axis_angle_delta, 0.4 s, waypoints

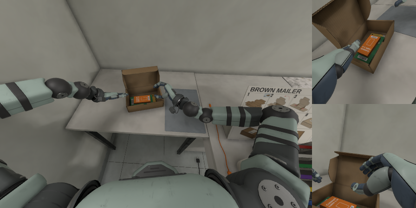R 504 -35 924, 36 81 -46, 80 -2 60, 33, tips 13 17 104, 17 62 105, 4 63 105, -10 63 102. L 464 166 864, -30 -32 -90, -89 42 15, 23, tips 47 -87 62, 23 -121 81, 4 -125 89, -15 -120 84. Base. Head -5 54. Camera 126 -5 1337, 58 -5 -81, -8 -100 0

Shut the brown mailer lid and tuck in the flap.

right position: -2.3 2.2 1.2; rotation: -0.59 -0.69 0.41 28.9; gripper: 3.4; thumb: 0.0 0.1 0.0; index: 0.0 -0.1 0.0; middle: 0.0 0.0 0.0; ring: 0.0 0.0 0.0
left position: 4.8 3.2 4.1; rotation: -0.87 -0.10 0.48 9.3; gripper: 2.4; thumb: 0.0 0.0 0.0; index: 0.0 0.0 0.0; middle: 0.0 -0.3 -0.4; ring: -0.1 -0.2 -0.3
base: 0.0 0.0 0.0
